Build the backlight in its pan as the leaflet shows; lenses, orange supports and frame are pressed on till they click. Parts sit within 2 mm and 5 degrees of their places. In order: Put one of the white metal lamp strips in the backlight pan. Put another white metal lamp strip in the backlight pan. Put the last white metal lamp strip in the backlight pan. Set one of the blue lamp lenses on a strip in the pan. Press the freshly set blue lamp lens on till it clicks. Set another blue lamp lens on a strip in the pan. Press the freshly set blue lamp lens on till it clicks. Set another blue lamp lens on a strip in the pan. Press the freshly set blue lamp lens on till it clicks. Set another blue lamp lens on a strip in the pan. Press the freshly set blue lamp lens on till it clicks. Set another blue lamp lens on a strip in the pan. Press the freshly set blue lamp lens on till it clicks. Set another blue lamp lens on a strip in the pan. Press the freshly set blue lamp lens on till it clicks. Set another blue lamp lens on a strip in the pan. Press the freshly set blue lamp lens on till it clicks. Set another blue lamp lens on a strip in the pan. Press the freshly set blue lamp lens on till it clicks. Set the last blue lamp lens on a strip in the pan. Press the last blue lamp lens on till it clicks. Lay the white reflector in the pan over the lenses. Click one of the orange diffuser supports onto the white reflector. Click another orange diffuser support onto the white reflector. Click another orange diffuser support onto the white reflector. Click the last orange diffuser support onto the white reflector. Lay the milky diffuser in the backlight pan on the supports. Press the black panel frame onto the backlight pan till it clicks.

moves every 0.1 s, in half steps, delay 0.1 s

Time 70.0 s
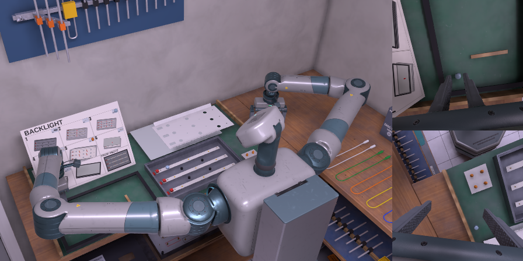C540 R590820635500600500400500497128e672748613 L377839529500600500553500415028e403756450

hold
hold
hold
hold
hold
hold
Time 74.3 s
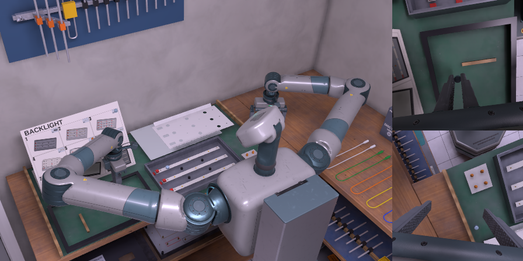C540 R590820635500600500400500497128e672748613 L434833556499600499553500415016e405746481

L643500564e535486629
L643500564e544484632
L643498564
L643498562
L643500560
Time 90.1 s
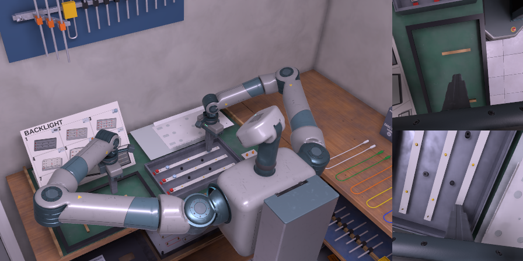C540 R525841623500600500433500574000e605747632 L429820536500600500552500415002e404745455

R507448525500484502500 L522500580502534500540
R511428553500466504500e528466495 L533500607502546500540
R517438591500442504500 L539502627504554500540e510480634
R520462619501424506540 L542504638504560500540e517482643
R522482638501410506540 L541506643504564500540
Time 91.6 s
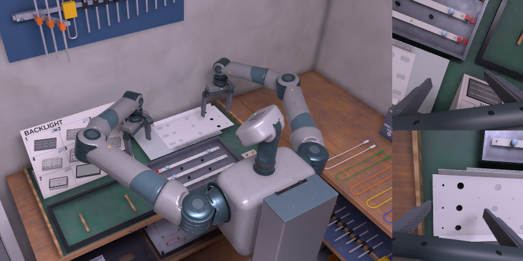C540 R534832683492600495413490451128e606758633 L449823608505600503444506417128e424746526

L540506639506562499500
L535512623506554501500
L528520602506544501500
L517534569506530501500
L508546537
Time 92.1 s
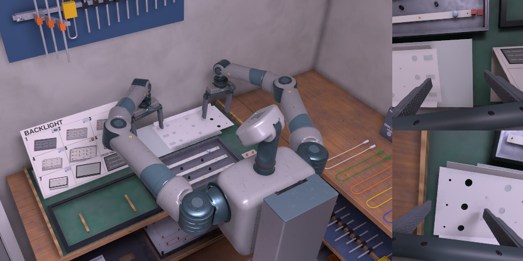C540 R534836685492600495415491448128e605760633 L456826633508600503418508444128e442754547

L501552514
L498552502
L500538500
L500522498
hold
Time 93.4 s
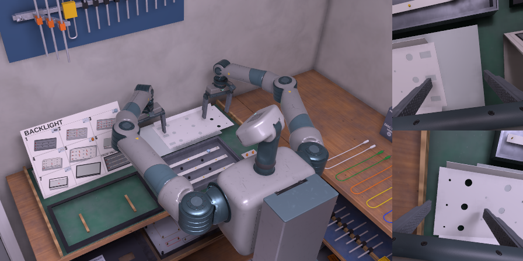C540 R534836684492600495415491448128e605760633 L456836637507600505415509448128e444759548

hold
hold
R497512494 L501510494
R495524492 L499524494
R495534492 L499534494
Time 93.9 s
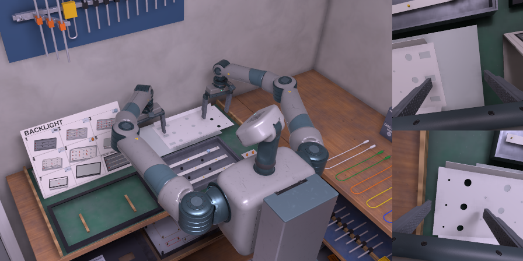C540 R534837684492600495415491448128e605761633 L456837636507600505415509448128e443760548

R493534493 L499534494
R482524486
R465512475
R448502465
R437498458
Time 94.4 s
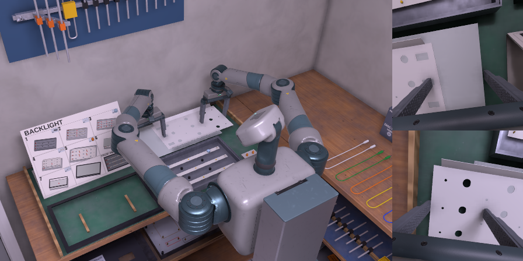C540 R529842681492600495415491448128e602763633 L456841636507600505415509448128e443762548

R431498455
R431496455
R437496458
R446496463 L502498498
R461496472 L504498500
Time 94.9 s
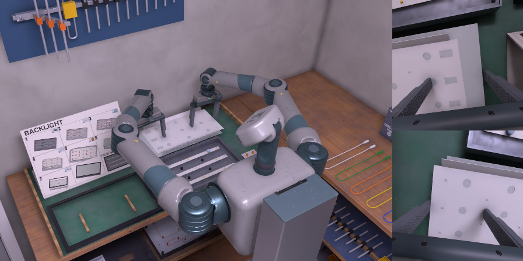C540 R516842674493600495415491448128e594763632 L456842636507600505415509448128e443762548

R474498481 L506498501
R485498487 L508498501
R489498491 L510498503
hold
L506498499500500500500
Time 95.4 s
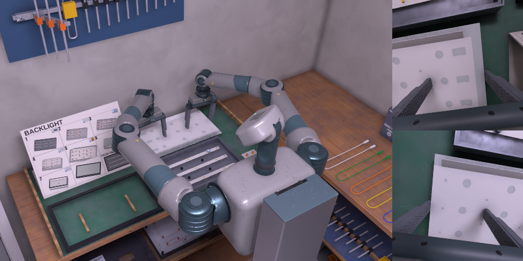C540 R513842671493600495415491448128e591763631 L457842637507600505415508448128e444763549

hold
hold
R495480492 L506480499
R495462492 L506462499
R495450494 L506448499
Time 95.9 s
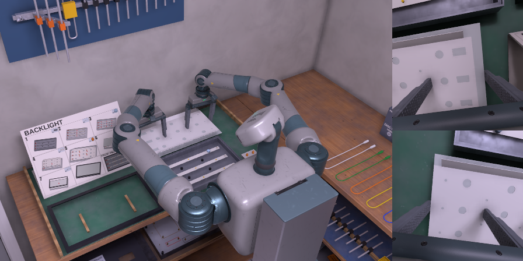C540 R513839672493600496415492448128e591762631 L457839637506600504415508448128e444762549

R495448492 L506448499
R497462492 L506462499
L506478499
R495488494
hold
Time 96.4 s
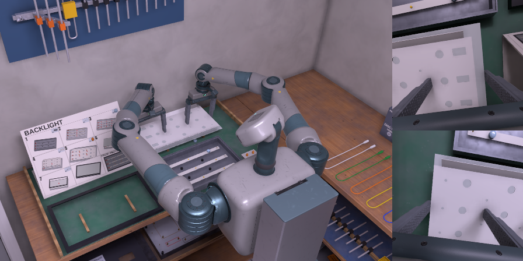C540 R513834671493600496415492448128e592759631 L457834637506600504415508448128e444758549

hold
hold
R505494473 L516494480
R515494450e535490505 L526496457e469490475
R530494417500498502500 L540496422e445478453
R541494389 L554494394
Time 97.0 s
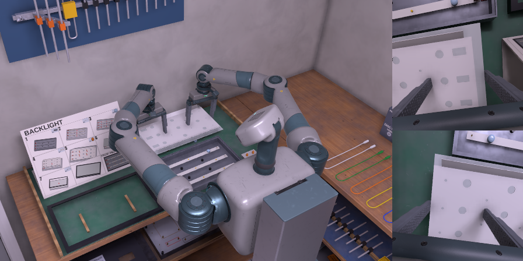C540 R515834667493600496415492448128e597758632 L459834632506600504415507448128e440756545

R551496368 L561494373
R556496360 L567494365
R558496355 L568496360
R557496353e574492498 L568496358
R553496352e556486496 L564498357
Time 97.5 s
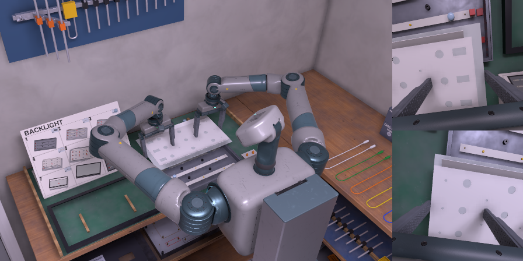C540 R527834639493600497415492448128e615755633 L471834604506600505415507447128e426751530

R543496349e538488496 L553496354
R521496347 L529496354
R493496348 L501496355e444492405
R455496358 L464498363e438496386
R422496369 L431498376e439500374
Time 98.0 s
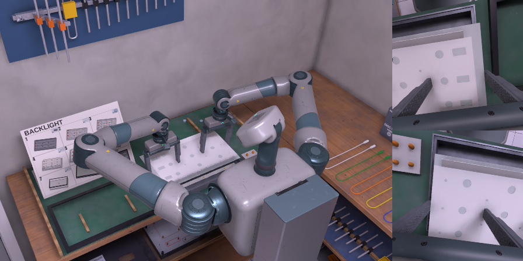C540 R530834614493600497415492448128e617752632 L473834579506600505415508448128e415749513

R398498384 L406498391e442506363
R383498395 L391498401e450514360
R375496402 L386498407e457514358
R374496404 L382496411e465516359
R372496407 L382496411e474516360
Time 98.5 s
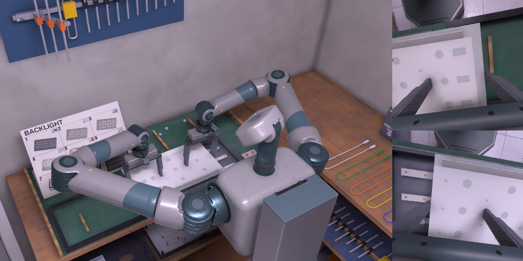C540 R509834594494600496415493448128e590751630 L452834560507600505415508448128e405750485

R372496407 L381496414e482514365
R372496407 L381496414
R372496407 L381496414
R372496409 L381496414
R372496409 L381496414
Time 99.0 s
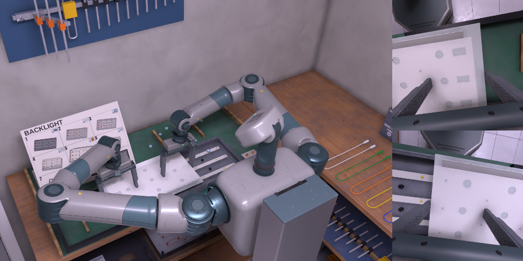C540 R484834578494600496415493448128e562752620 L428834543507600505415508448128e403754458

R372496409 L381496414
R374496408 L383496413
R376494410 L385496415e515514414
R383496413 L391498421e515510428
R404504429 L413504435
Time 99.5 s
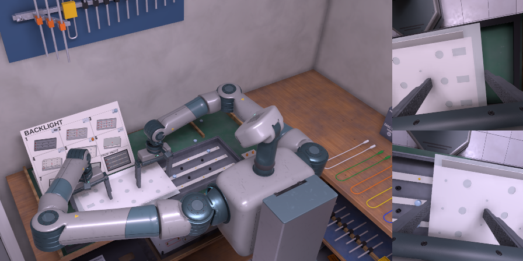C540 R458834560494600496415493447128e539754604 L402834525507600505415509448128e405758439

R430514447 L437514452
R456526466 L465524471
R474532481 L482532486
R487534489 L495534494
R493532493 L502532498
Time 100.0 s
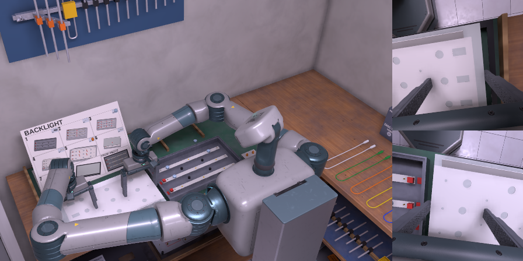C540 R451839555494600496415492448128e531759596 L395839520507600504415508448128e406760434

R497522494 L506524499
L506512499
R504502498 L502502498
R508498501 L498498496
hold
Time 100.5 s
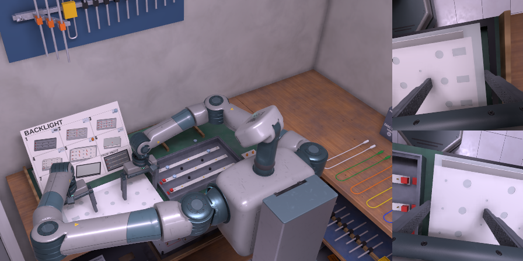C540 R451842554493600496415491447128e531760596 L395842520507600504415508448128e406760434

hold
hold
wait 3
R504498500
R506500501 L506498501
R506500503
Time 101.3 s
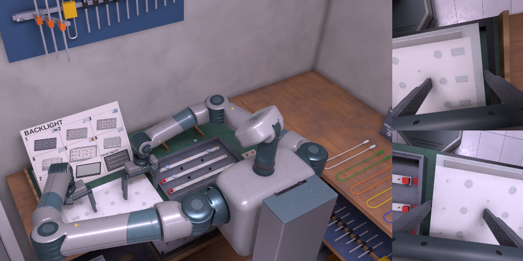C540 R452842555492600496415491447128e532760597 L394842519507600505415509448128e406761434

hold
hold
hold
hold
R504474498 L502476500
R506454503 L504454500500498500500
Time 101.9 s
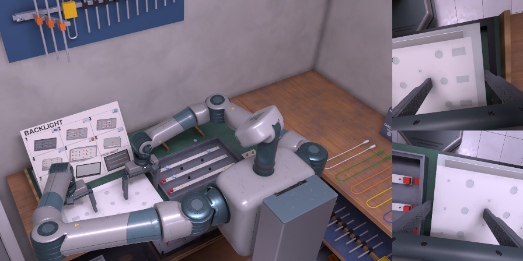C540 R452842555492600495415491447128e532760598 L395842520507600505415509448128e406760434

R519436524 L517428506500494502500
R538436552 L533414513498486502500
R557452583502500498500 L565420528496474504500
R571472607502500496460 L593434543494462505500e490472543
R579488621502500496460 L614450551492454505500e488464558
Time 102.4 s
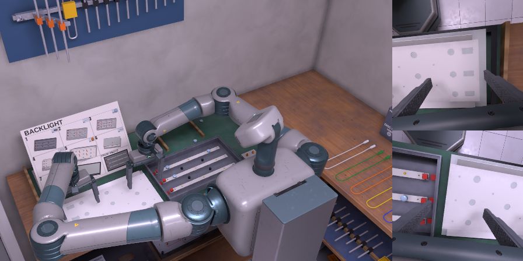C540 R459832566493600496415492447111e540754605 L402828523505600504422506438128e406757436

R583498624502500496460e587492567 L620458554492450505500
R583500626502500496460 L622462552494448505500
R585500626502500496460 L616466549494452505500
R585498626502500496481 L596472538496460502500
R585500626 L573480529496470502500
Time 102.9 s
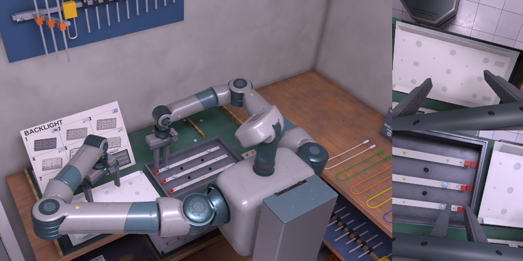C540 R475832590495600497415494447028e559753618 L424821533500600501446501416128e404750450

R583500628504500498500 L546488517498482500500
R583502626504500496500
R585500626
R585500626
R585500628502500496500e577502526
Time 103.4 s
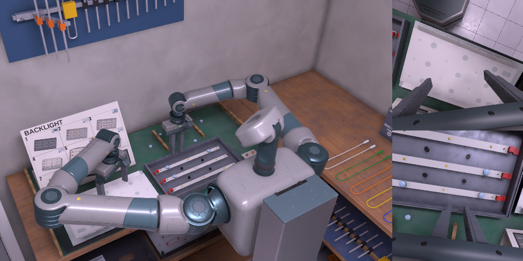C540 R491832615497600498415497447028e577754627 L430820536500600500452500412128e404748455

R585502628e575502523
R583502624504500496500
R576506615
R562520592
R545534566
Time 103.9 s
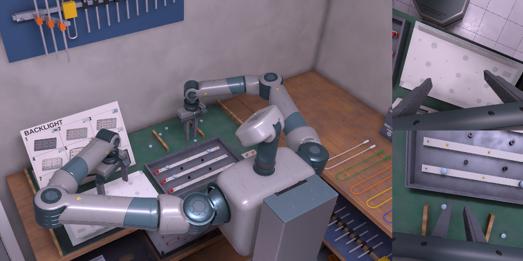C540 R506833639499600499415499447028e590755631 L430820536500600500452500412128e404748455

R528544539
R516544518
R509532507
hold
R502506500
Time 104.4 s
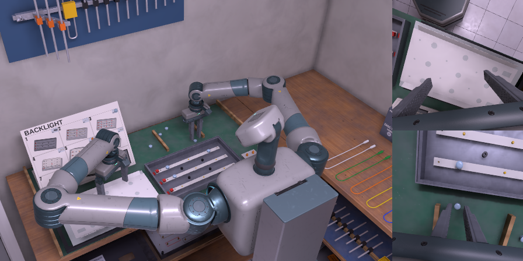C540 R509841644500600500415499447028e593759631 L430820536500600500452500412128e404748455

hold
hold
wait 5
R502508498
R502516498
R504522498
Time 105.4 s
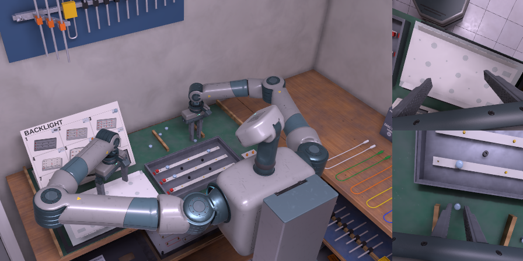C540 R509842644499600500415499447028e592760631 L430820536500600500452500412128e404748455

R504522500
hold
hold
R502502498
R502500498500500500472
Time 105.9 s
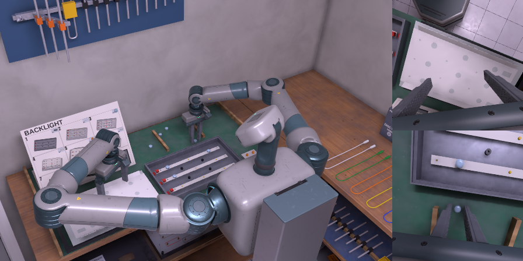C540 R509845644499600500415499447028e592761631 L430820536500600500452500412128e404748455

hold
hold
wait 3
R502478500
R506456497
R514432482
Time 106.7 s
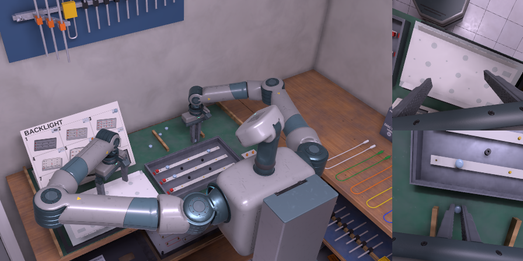C540 R509844644500600500415500447015e592760631 L430820536500600500452500412128e404748455

R528424463
R549438433e547454503
R569462409e565468505
R581482391e569478505
R587492385e565486503
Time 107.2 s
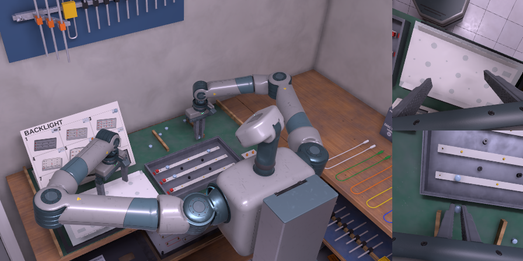C540 R517833631499600501415500447015e603753632 L430820536500600500452500412128e404748455

R587500385498500498500
R581504389
R567516409
R549530433
R530542459
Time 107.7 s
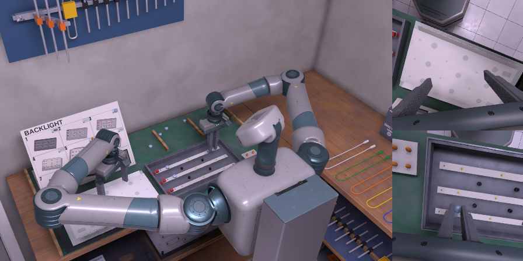C540 R532835612500600501415500447015e613752633 L430820536500600500452500412128e404748455

R516544478
R507532489
R504518496
hold
hold
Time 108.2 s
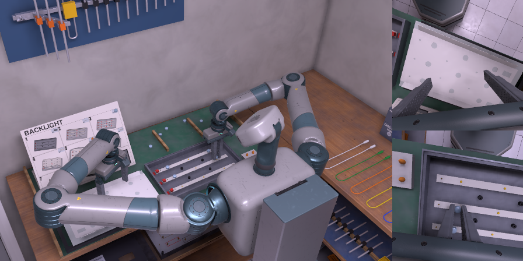C540 R533841609500600500415500447015e613756633 L430820536500600500452500412128e404748455

hold
R504504500
R504508500
R504512500
R504512500
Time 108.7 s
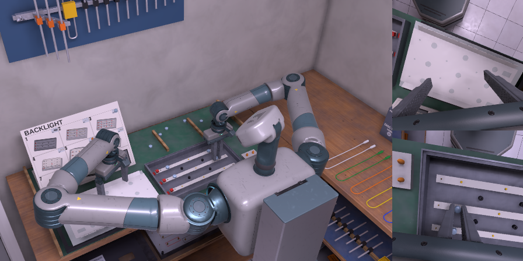C540 R533842609500600500415500447015e613757633 L430820536500600500452500412128e404748455

hold
R504504500500500500510
R504502500500500500508
hold
hold
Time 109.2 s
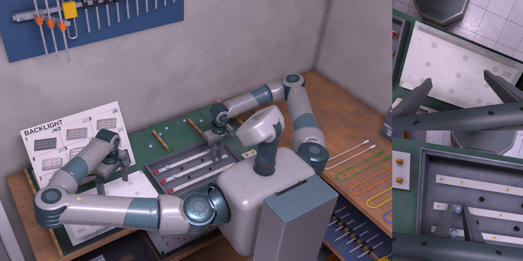C540 R534843609500600500415500447023e613757633 L430820536500600500452500412128e404748455

R502498498
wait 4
R502486500
R500474500
R500474500
R502482500
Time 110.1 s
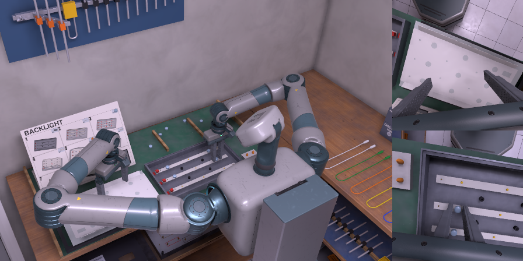C540 R533841609500600500415500447023e613756633 L430820536500600500452500412128e404748455

hold
hold
hold
R502498500500500500477
hold
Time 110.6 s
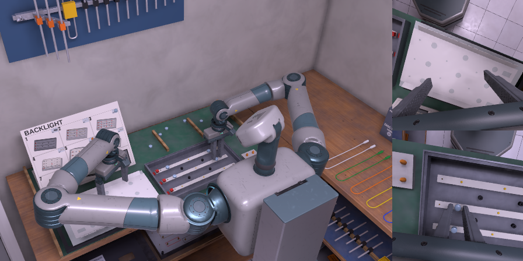C540 R534840609500600500415500447006e614756633 L430820536500600500452500412128e404748455

hold
hold
R502504498
R502510498e496502500
R502518498e494506501
R502520500
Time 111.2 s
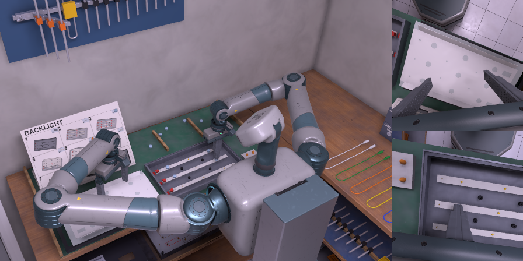C540 R534841609500600500415500447000e613756633 L430820536500600500452500412128e404748455

R502520500
hold
hold
hold
R502498500
R502478504
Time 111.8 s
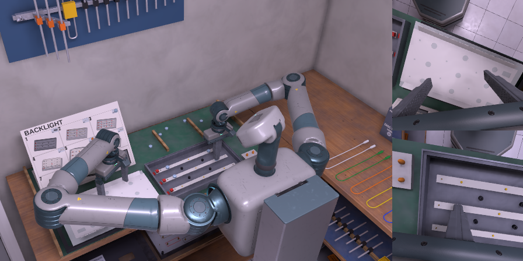C540 R534841609500600500415500447000e613756633 L430820535500600500452500412128e404748455

R497456526
R489440553
R483448586
R477468611500500502528
R473486629e482498500
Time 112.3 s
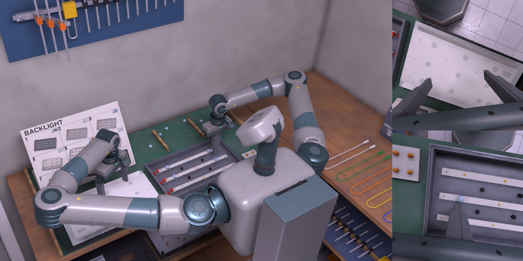C540 R531834618500600500415500447003e614752633 L430820535500600500452500412128e404748455

R470496638
R470498640502500500500
R470498640
R470498640
R470498640
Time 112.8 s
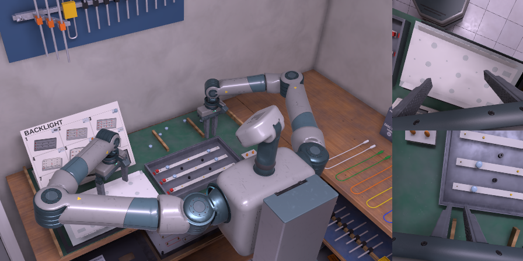C540 R525833647500600499415500447028e608754633 L430820536500600500452500412128e404748455

R470498640
R470498638
R469502634
R472508623
R480520597
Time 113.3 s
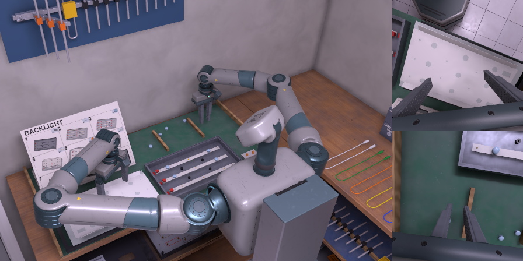C540 R519833672500600498415499447028e591758631 L430820536500600500452500412128e404748455

R487534568
R494544537
R498544518
R501532508
hold
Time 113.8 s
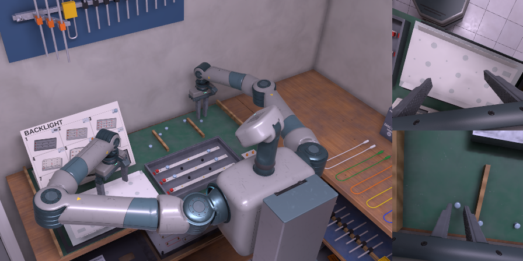C540 R516840683500600499415500447028e582764629 L430820536500600500452500412128e404748455

hold
hold
hold
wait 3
R504500496
hold
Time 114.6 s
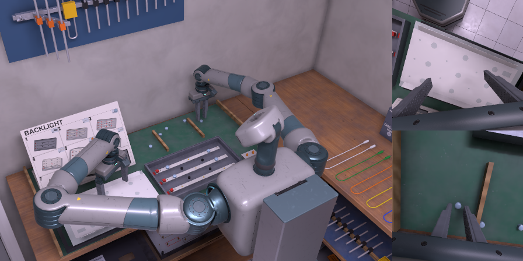C540 R516841683500600500415500447028e582764629 L430820536500600500452500412128e404748455

hold
R504498498
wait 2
R504506496
R506514495
R506522495
